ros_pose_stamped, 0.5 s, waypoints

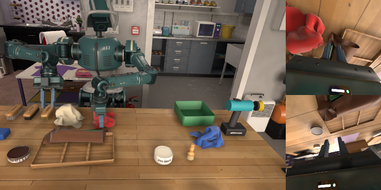R 598 -128 184, 55 7 -83, -5 100 5, 29. L 535 84 58, -1 -1 -100, 99 15 -1, 19. Base. Camera 1351 229 604, -90 5 -43, 3 100 6
right_pose: {position: {x: 0.5978, y: -0.1282, z: 0.1844}, orientation: {x: -0.016, y: 0.957, z: 0.031, w: 0.288}}
right_gripper: {position: 0.0288}
left_pose: {position: {x: 0.5347, y: 0.0845, z: 0.0578}, orientation: {x: -0.653, y: -0.757, z: 0.005, w: 0.002}}
left_gripper: {position: 0.0188}
base: {forward: 0.0000, left: 0.0000, turn_left: 0.000}

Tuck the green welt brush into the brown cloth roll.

right_pose: {position: {x: 0.5538, y: -0.1321, z: 0.1701}, orientation: {x: 0.004, y: 0.981, z: -0.002, w: 0.195}}
left_pose: {position: {x: 0.5346, y: 0.0845, z: 0.0578}, orientation: {x: -0.653, y: -0.757, z: 0.005, w: 0.002}}
base: {forward: 0.0000, left: 0.0001, turn_left: 0.000}
